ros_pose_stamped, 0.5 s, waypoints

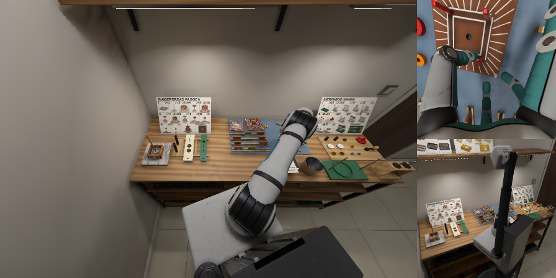R 438 -662 919, 8 -27 -96, -26 92 -28, 60, tips 0 -38 147, 112 -37 129, 22 31 147, -23 31 147, -112 -36 129. Base. Camera 13 156 1761, 58 -22 -79, -35 -94 0
pose: {position: {x: 0.4382, y: -0.6624, z: 0.9193}, orientation: {x: -0.136, y: 0.980, z: -0.142, w: 0.019}}
gripper: {position: 0.0604}
thumb: {thumb_x: 0.0000, thumb_y: -0.0380, thumb_z: 0.1468}
index: {index_x: 0.1124, index_y: -0.0367, index_z: 0.1292}
middle: {middle_x: 0.0224, middle_y: 0.0311, middle_z: 0.1467}
ring: {ring_x: -0.0227, ring_y: 0.0309, ring_z: 0.1468}
little: {little_x: -0.1124, little_y: -0.0365, little_z: 0.1291}
base: {forward: 0.0000, left: 0.0000, turn_left: 0.000}

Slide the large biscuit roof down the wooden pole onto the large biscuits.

pose: {position: {x: 0.4380, y: -0.6625, z: 0.8900}, orientation: {x: -0.136, y: 0.980, z: -0.142, w: 0.019}}
gripper: {position: 0.0605}
index: {index_x: 0.1119, index_y: -0.0363, index_z: 0.1296}
middle: {middle_x: 0.0219, middle_y: 0.0308, middle_z: 0.1466}
ring: {ring_x: -0.0220, ring_y: 0.0309, ring_z: 0.1468}
little: {little_x: -0.1124, little_y: -0.0365, little_z: 0.1290}
